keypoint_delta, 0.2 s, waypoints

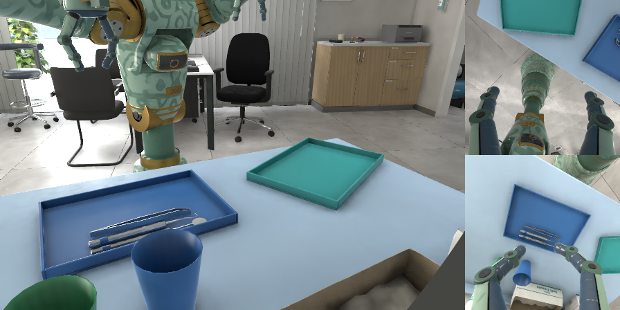R -186 55 469, 0 100 0, 60 0 80, 28, tips 0 -23 96, 0 17 97. L 35 -6 712, 0 100 0, -60 0 -80, 83, tips 0 50 96, 0 -49 97. Camera 1185, 0 37 93, 100 -1 0

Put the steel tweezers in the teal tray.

R500501501516500519485500478t500513496i500479490 L500500500500501499500501499
